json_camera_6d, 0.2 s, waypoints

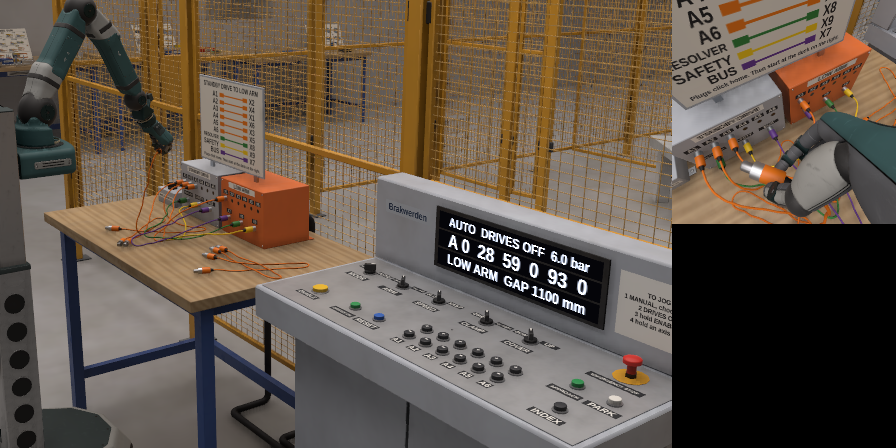R -620 -261 3266, -26 52 81, 86 51 -5, 5, tips 15 32 123, 16 61 125, 7 45 63. Base. Camera 1824, 2 -96 -28
{"arm": {"position": [-0.620, -0.261, 3.266], "rotation": [0.438, -0.683, 0.584, 0.859, 0.509, -0.050], "gripper": 0.005, "thumb": [0.015, 0.032, 0.123], "index": [0.016, 0.061, 0.125], "middle": [0.007, 0.045, 0.063]}, "base": [0.000, 0.000, 0.000]}

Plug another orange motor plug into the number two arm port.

{"arm": {"position": [-0.570, -0.227, 3.244], "rotation": [0.603, -0.623, 0.499, 0.777, 0.601, -0.188], "gripper": 0.000, "thumb": [0.018, 0.055, 0.115], "index": [0.020, 0.038, 0.116], "middle": [0.007, 0.045, 0.063]}, "base": [0.000, 0.000, 0.000]}
